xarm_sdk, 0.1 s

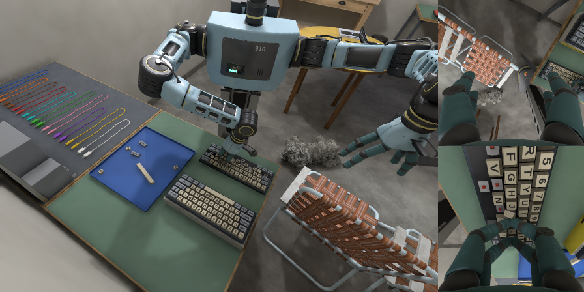R 347 -32 49, -10 -23 -97, 92 -40 0, 0, tips 17 -7 130, 19 5 130, -19 5 131, -19 -6 131. L 494 340 299, 0 0 -100, 0 -100 0, 112, tips 19 66 131, 19 -66 131, -19 -66 131, -19 66 131. Base. Camera 834 -34 688, -64 -4 -77, -13 99 6
right.set_servo_cartesian([347.3, -31.6, 48.8, -179.9, 14.7, 66.7])
right.set_gripper_position(0)
right.move_thumb(17.0, -6.6, 130.1)
right.move_index(18.6, 5.2, 130.2)
right.move_middle(-18.6, 5.4, 131.2)
right.move_ring(-18.6, -5.7, 131.1)
left.set_servo_cartesian([493.8, 339.6, 299.4, 180.0, 0.0, 0.0])
left.set_gripper_position(850)
left.move_thumb(18.6, 66.1, 131.0)
left.move_index(18.6, -66.1, 131.0)
left.move_middle(-18.6, -66.1, 131.0)
left.move_ring(-18.6, 66.1, 131.0)
base.move(0.0, 0.0, 0.0)

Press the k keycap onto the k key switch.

right.set_servo_cartesian([349.1, -31.6, 41.2, -179.9, 15.0, 66.7])
right.move_thumb(18.9, -1.4, 128.4)
right.move_index(18.6, -2.8, 127.5)
right.move_middle(-18.6, -3.6, 127.3)
right.move_ring(-18.6, 3.2, 127.2)
left.set_servo_cartesian([495.8, 340.2, 298.3, 180.0, 0.2, 0.0])
base.move(0.1, 0.1, 0.0)
